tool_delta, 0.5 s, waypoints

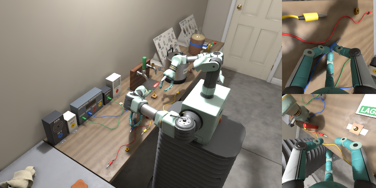R 208 963 1392, -45 76 -46, 53 65 54, 36, tips 0 -26 147, 23 13 147, -23 13 147. L -4 1092 1107, -20 76 -61, -25 -64 -72, 9, tips 0 20 146, 8 -1 143, -9 -1 143. Base. Camera 1105, 3 59 80, 100 -5 0

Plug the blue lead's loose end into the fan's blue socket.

R500500500500500500499t500500500i500500501m500500501 L470569468498474530491t500500500i489501494m512501494 B500500500
